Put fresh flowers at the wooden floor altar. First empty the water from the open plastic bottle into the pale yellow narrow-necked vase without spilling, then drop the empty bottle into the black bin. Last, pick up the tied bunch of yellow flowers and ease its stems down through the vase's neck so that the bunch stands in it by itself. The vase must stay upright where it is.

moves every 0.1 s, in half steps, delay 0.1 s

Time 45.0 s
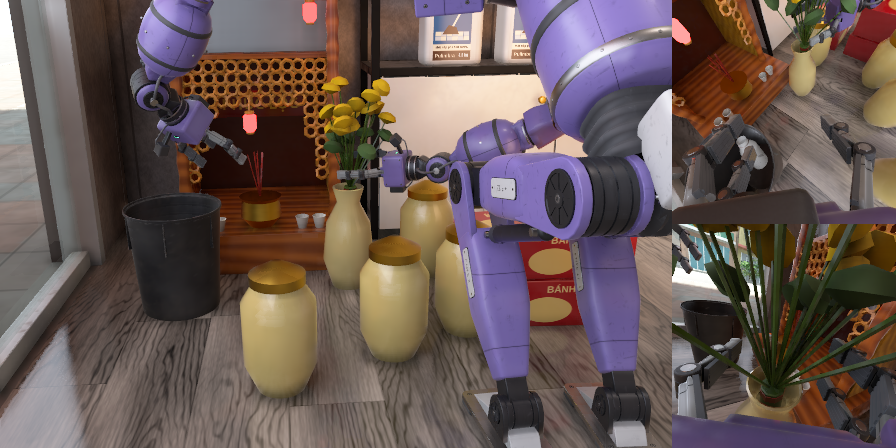C519 R506604665408510539539500592113e629556609 L433582613545568558579500439104e456475556

hold
R500498500500500500500
hold
hold
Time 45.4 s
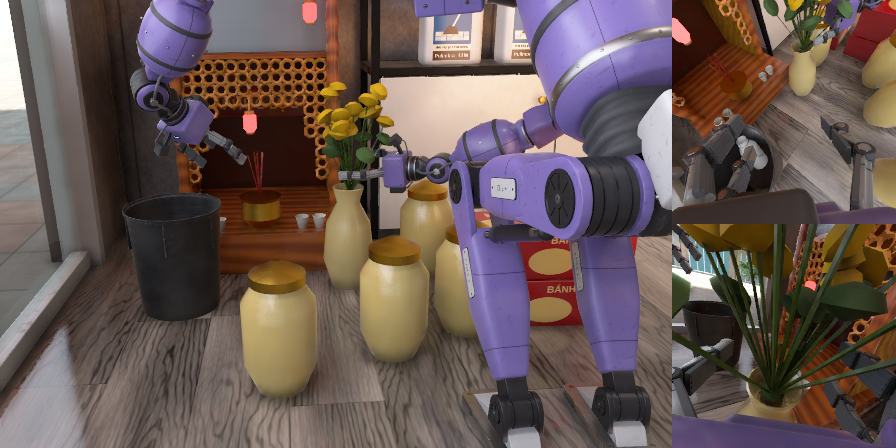C519 R506604665408510539539500592128e628555609 L433582613545568558579500439104e456475556

R500500500
R502500499
R507498497
R515496493499500498500
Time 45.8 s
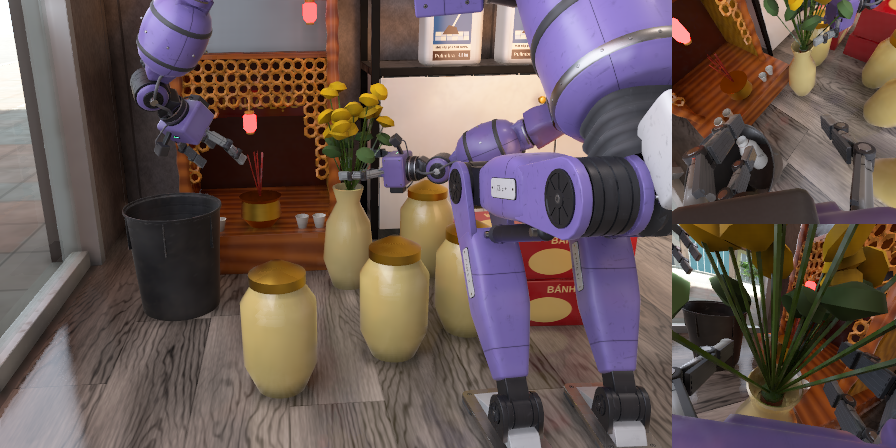C519 R507604665408510539539500592128e628555609 L433582613545568558579500439104e456475556

R526496490498500496500
R539492484498500496500
R549486478498500495500
R555482475497500493500
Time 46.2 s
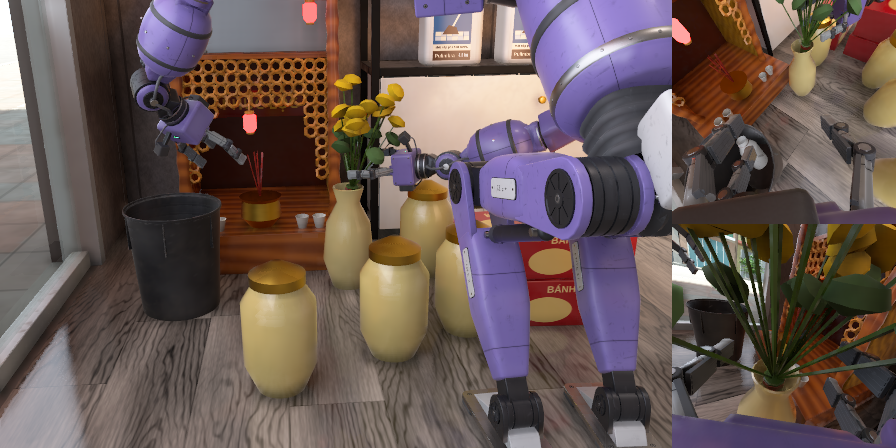C519 R513603662409513539539500592128e637558607 L433582613545568558579500439104e456475556

R559474471496500491500
R562468467496498491500
R563460465495498489500
R563456465495500485500
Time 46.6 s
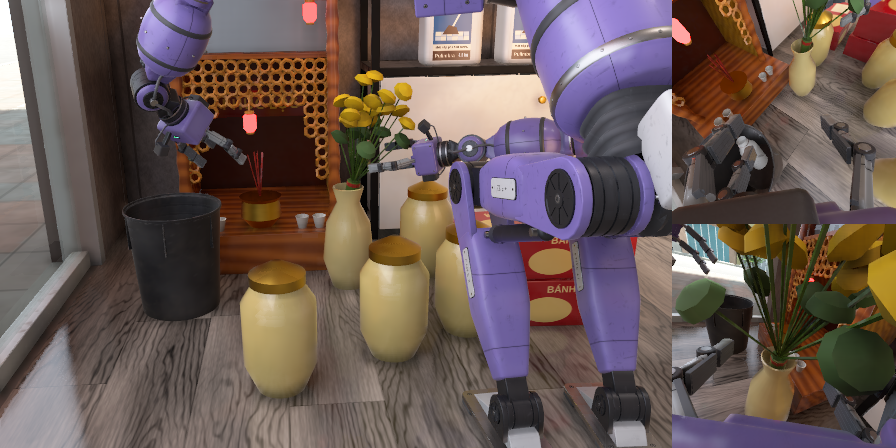C519 R527597655410522538539501592128e654564597 L433582613545568558579500439104e456475556

R558458467496500486500e544520438
R549466473495500489500e540506467
R533478481497500493500e528502480
R518486487498500496500
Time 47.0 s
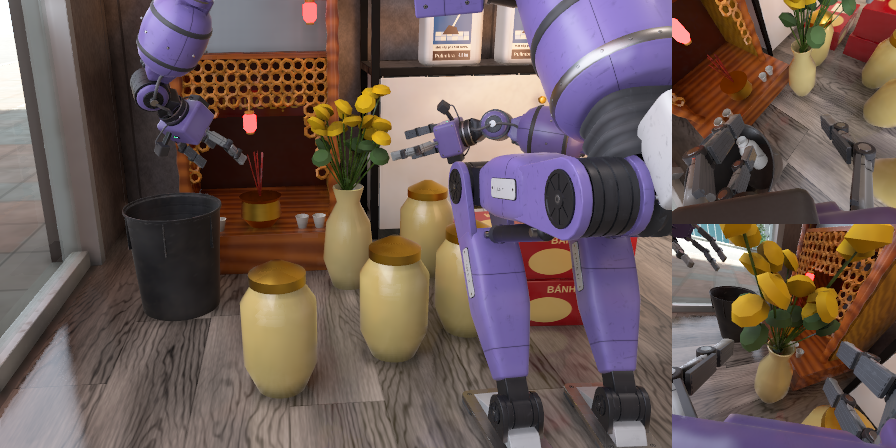C519 R539588649413532537539500592128e665569583 L433582613545568558579500439104e456475556

R508494494499500498500
hold
hold
hold
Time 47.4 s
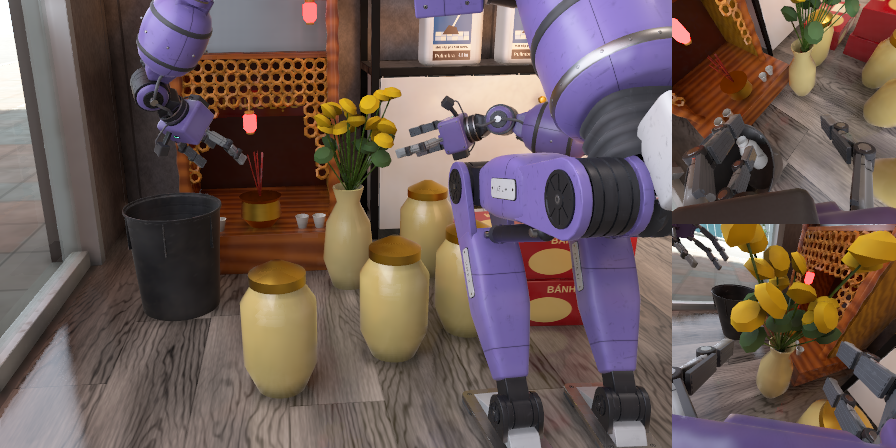C519 R541587647413534537539500592128e667569581 L433582613545568558579500439104e456475556

R500500500
hold
hold
hold
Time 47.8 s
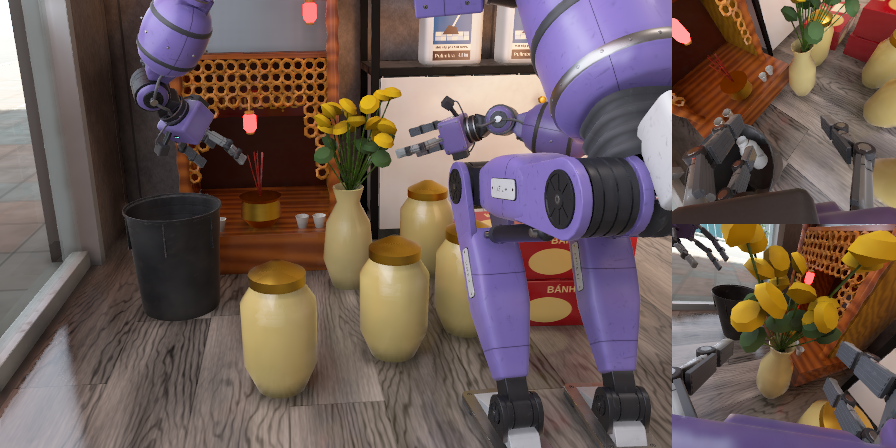C519 R541587647413534537539500592128e667569581 L433582613545568558579500439104e456475556

hold
hold
hold
hold
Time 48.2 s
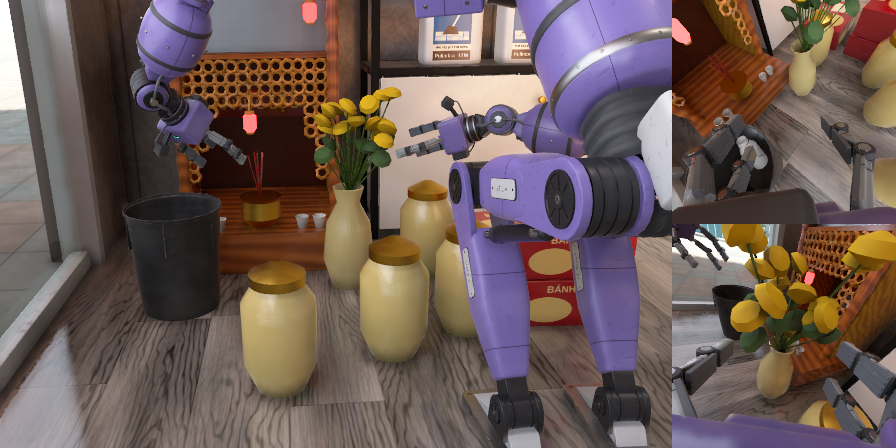C519 R541587647413534537539500592128e667569581 L433582613545568558579500439104e456475556

hold
hold
hold
hold
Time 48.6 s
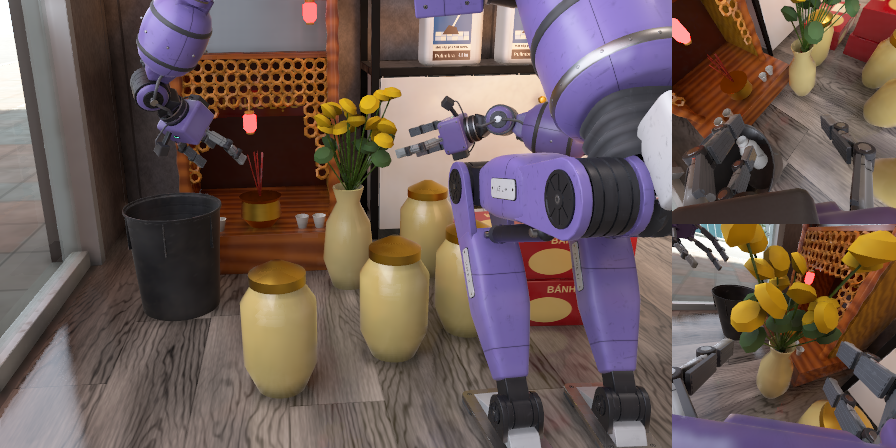C519 R541587647413534537539500592128e667569581 L433582613545568558579500439104e456475556

hold
hold
R507496497
R518490492
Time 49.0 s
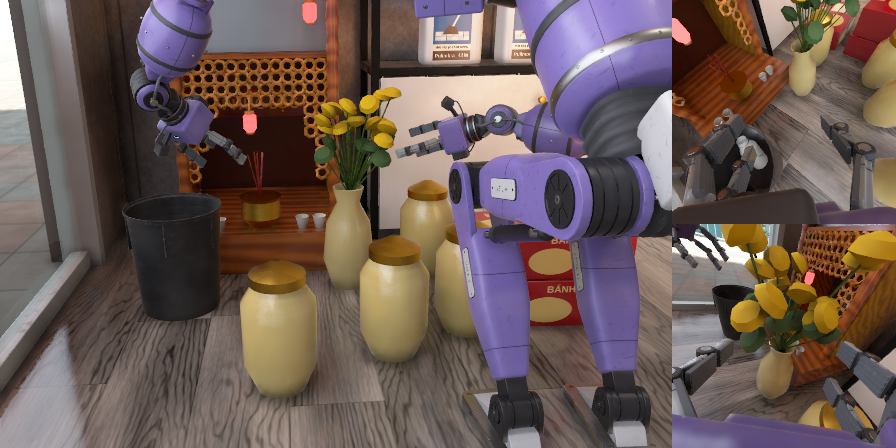C519 R541586647413534537539500592128e667569581 L433582613545568558579500439104e456475556

R531482486
R542474481
R547472479
R543472478
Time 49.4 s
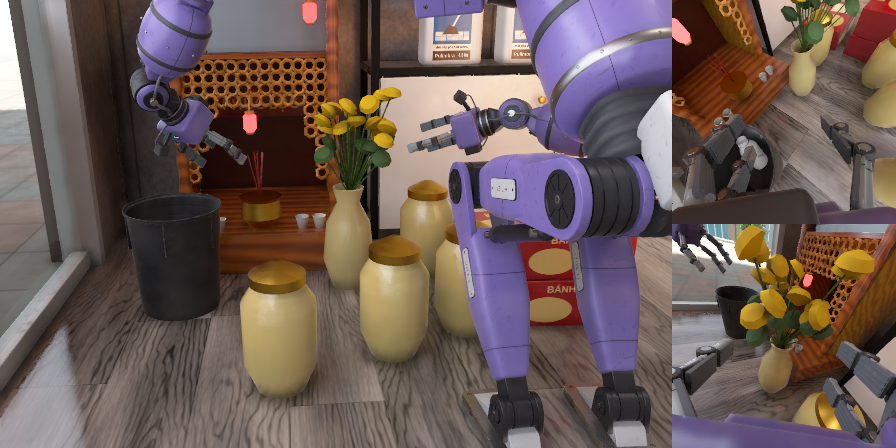C519 R549582644413534537539500592128e673568578 L433582613545568558579500439104e456475556

R533480485
R522488490
R509494496
hold
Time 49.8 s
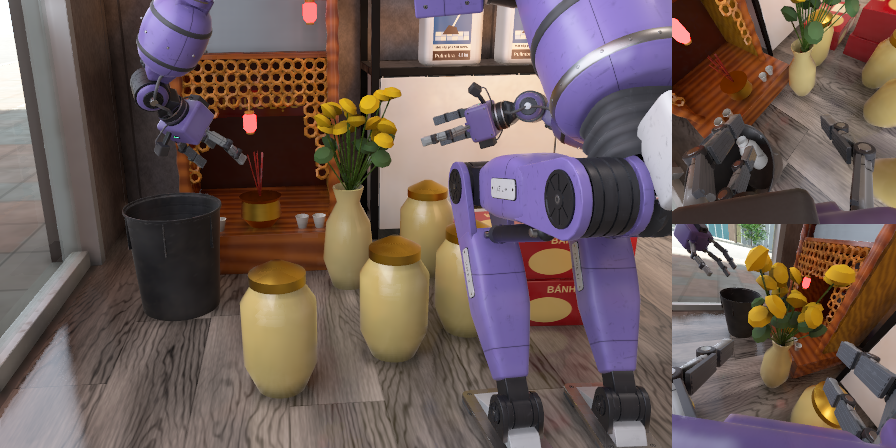C519 R556578640413534537539500592128e680566574 L433582613545568558579500439104e456475556

R500500500
hold
hold
hold
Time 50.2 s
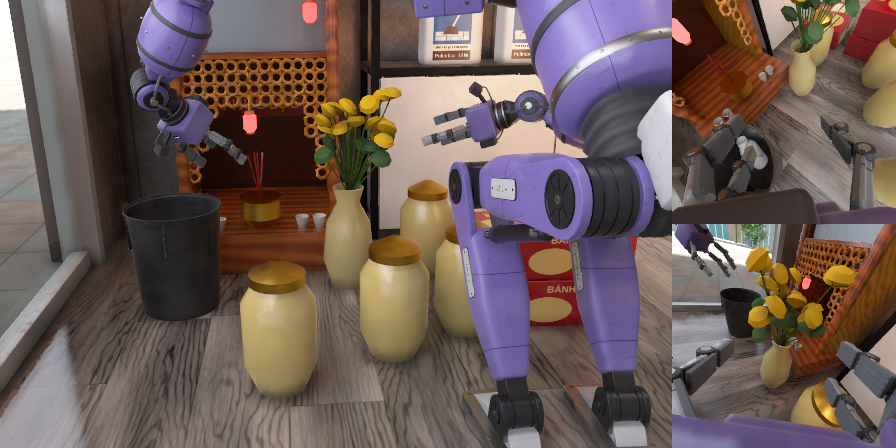C519 R556578640413534537539500592128e681566574 L433582613545568558579500439104e456475556

hold
hold
hold
hold
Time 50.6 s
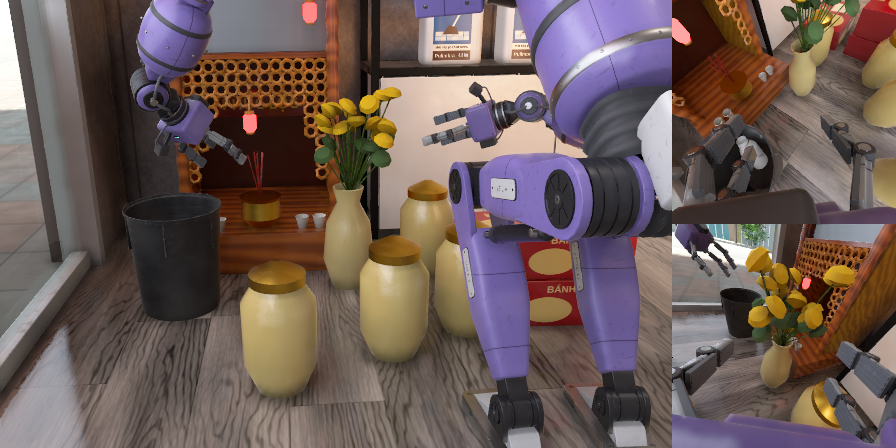C519 R556578640413534537539500592128e681566574 L433582613545568558579500439104e456475556

hold
hold
hold
hold
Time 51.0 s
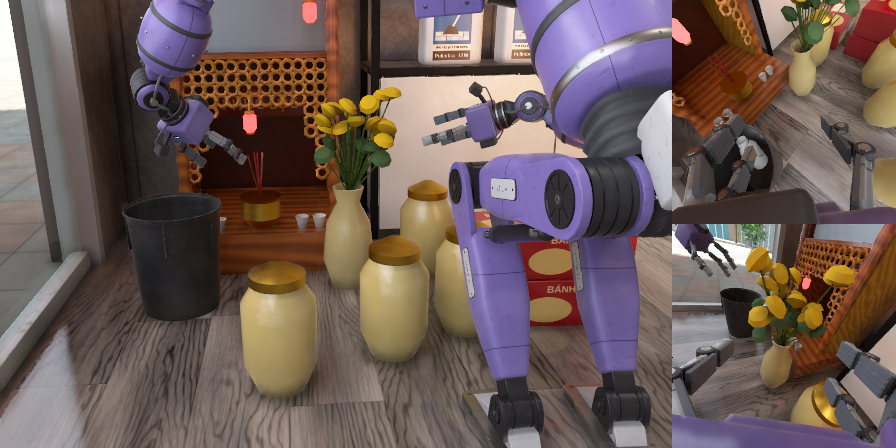C519 R556578640413534537539500592128e681566574 L433582613545568558579500439104e456475556

hold
hold
hold
hold
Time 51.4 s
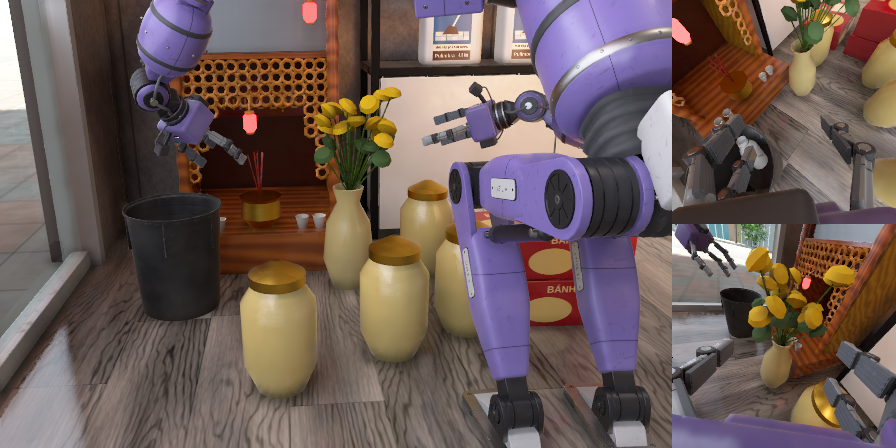C519 R556578640413534537539500592128e681566574 L433582613545568558579500439104e456475556

done
